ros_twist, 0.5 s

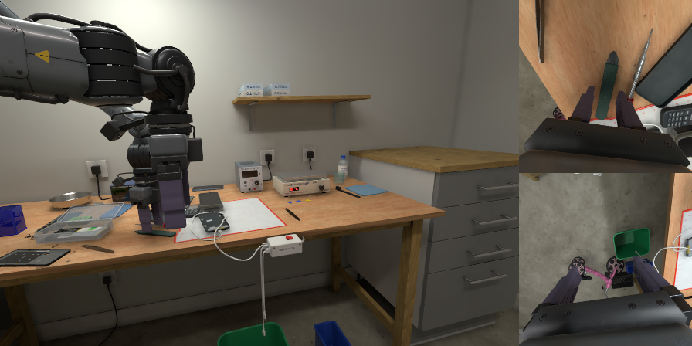R 508 40 184, 0 0 -100, 0 100 0, 94. L 385 369 34, -1 0 -100, 46 89 0, 40. Base. Camera 561 -358 317, 21 96 -20, 97 -22 -4

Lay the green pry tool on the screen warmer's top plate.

right_twist: {linear: {x: 0.000, y: 0.000, z: 0.000}, angular: {x: 0.00, y: 0.00, z: 0.00}}
right_gripper: {position: 0.094}
left_twist: {linear: {x: 0.001, y: 0.000, z: -0.037}, angular: {x: 0.00, y: 0.00, z: 0.00}}
left_gripper: {position: 0.000}
cmd_vel: {linear: {x: 0.000, y: 0.000}, angular: {z: 0.000}}
